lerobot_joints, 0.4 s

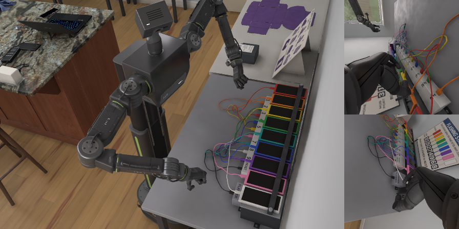R joints 78 82 -97 116 100 -38 -54, 443 -285 185, 25 -7 -97, 28 96 0, 22, tips 13 16 90, 13 63 91, 5 37 62, -8 34 56, -18 33 50. L joints 36 113 -93 129 39 20 -39, 300 375 159, 69 11 -71, -16 99 0, 22, tips 14 -15 90, 14 -63 91, 6 -37 62, -8 -34 56, -18 -33 50. Torso joints 860. Base. Camera 918 -864 1370, -49 51 -71, 79 60 -11
{"right_j1.pos": 78.3, "right_j2.pos": 81.7, "right_j3.pos": -96.6, "right_j4.pos": 116.3, "right_j5.pos": 99.6, "right_j6.pos": -38.1, "right_j7.pos": -54.4, "right_grip.pos": 27, "right_thumb_x.pos": 13.4, "right_thumb_y.pos": 15.8, "right_thumb_z.pos": 90.3, "right_index_x.pos": 13.5, "right_index_y.pos": 63.5, "right_index_z.pos": 91.2, "right_middle_x.pos": 5.3, "right_middle_y.pos": 36.7, "right_middle_z.pos": 62.2, "right_ring_x.pos": -8.1, "right_ring_y.pos": 33.8, "right_ring_z.pos": 55.8, "right_little_x.pos": -18.2, "right_little_y.pos": 33.2, "right_little_z.pos": 49.8, "left_j1.pos": 35.9, "left_j2.pos": 113.4, "left_j3.pos": -93.1, "left_j4.pos": 129.1, "left_j5.pos": 39.5, "left_j6.pos": 20.1, "left_j7.pos": -39.4, "left_grip.pos": 27, "left_thumb_x.pos": 14.0, "left_thumb_y.pos": -15.1, "left_thumb_z.pos": 90.2, "left_index_x.pos": 13.9, "left_index_y.pos": -62.7, "left_index_z.pos": 91.5, "left_middle_x.pos": 5.6, "left_middle_y.pos": -36.9, "left_middle_z.pos": 62.3, "left_ring_x.pos": -8.1, "left_ring_y.pos": -33.8, "left_ring_z.pos": 55.7, "left_little_x.pos": -17.6, "left_little_y.pos": -33.0, "left_little_z.pos": 50.3, "t1.pos": 859.6, "forward.pos": 0.0, "left.pos": 0.0, "turn_left.pos": 0.0}

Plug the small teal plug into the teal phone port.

{"right_j1.pos": 78.3, "right_j2.pos": 81.6, "right_j3.pos": -96.6, "right_j4.pos": 116.2, "right_j5.pos": 99.6, "right_j6.pos": -38.2, "right_j7.pos": -54.4, "right_grip.pos": 27, "right_thumb_x.pos": 13.2, "right_thumb_y.pos": 15.0, "right_thumb_z.pos": 90.3, "right_index_x.pos": 13.5, "right_index_y.pos": 63.7, "right_index_z.pos": 91.3, "right_middle_x.pos": 5.3, "right_middle_y.pos": 36.8, "right_middle_z.pos": 62.3, "right_ring_x.pos": -8.1, "right_ring_y.pos": 34.1, "right_ring_z.pos": 55.6, "right_little_x.pos": -17.7, "right_little_y.pos": 33.3, "right_little_z.pos": 49.4, "left_j1.pos": 33.2, "left_j2.pos": 120.0, "left_j3.pos": -92.8, "left_j4.pos": 132.4, "left_j5.pos": 37.2, "left_j6.pos": 24.2, "left_j7.pos": -37.8, "left_grip.pos": 28, "left_thumb_x.pos": 14.0, "left_thumb_y.pos": -14.9, "left_thumb_z.pos": 90.2, "left_index_x.pos": 13.9, "left_index_y.pos": -62.8, "left_index_z.pos": 91.4, "left_middle_x.pos": 5.6, "left_middle_y.pos": -36.9, "left_middle_z.pos": 62.2, "left_ring_x.pos": -8.1, "left_ring_y.pos": -33.8, "left_ring_z.pos": 55.7, "left_little_x.pos": -17.4, "left_little_y.pos": -33.0, "left_little_z.pos": 50.5, "t1.pos": 859.5, "forward.pos": 0.1, "left.pos": 0.0, "turn_left.pos": 0.0}
